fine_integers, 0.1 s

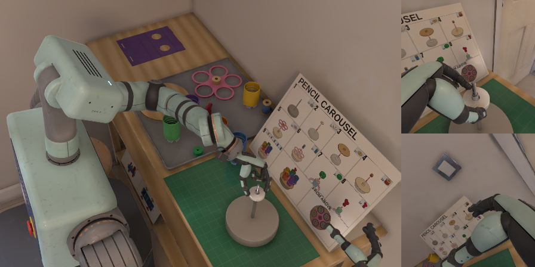R 495 -403 367, 24 97 -7, 90 -25 -37, 81, tips 13 -10 103, 18 89 104, 3 90 105. L 474 -141 160, -15 -58 -80, -97 25 0, 23, tips 13 -14 104, 13 -62 105, 5 -38 53. Base. Camera 49 -641 1116, 30 58 -75, 89 -45 1
49473,-40257,36721,-15612,-8001,-10830,8060,1260,-1035,10330,1784,8898,10428,339,8962,10529,47421,-14074,16044,15832,-20425,5201,2341,1294,-1371,10432,1287,-6183,10510,533,-3761,5316,0,0,0

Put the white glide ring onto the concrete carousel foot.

49472,-40269,36716,-15613,-8003,-10831,8060,1258,-1031,10331,1785,8896,10429,337,8961,10529,47447,-14002,12667,15845,-20417,5205,841,1382,-2817,10162,1458,-4752,10179,534,-3719,5342,-3,1,0
